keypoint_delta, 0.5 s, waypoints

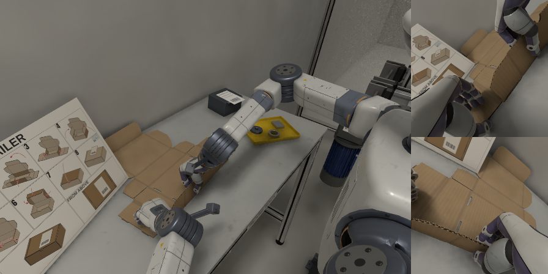R 4 653 634, 11 99 -11, -75 16 65, 0, tips 12 37 123, 20 48 123, 3 51 123, -13 53 122, -29 55 110. L -87 655 500, -13 97 20, 54 24 -81, 30, tips 15 -24 124, 21 -69 125, 4 -69 125, -13 -70 122, -27 -72 109. Base. Camera 675, 4 57 82, 100 -7 0

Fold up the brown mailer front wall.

R492502503501500500501500500t509538478i499485492m501496498r501494498l500497500 L496505501505502494495497508t501509501i500501501l500500500 B500500500
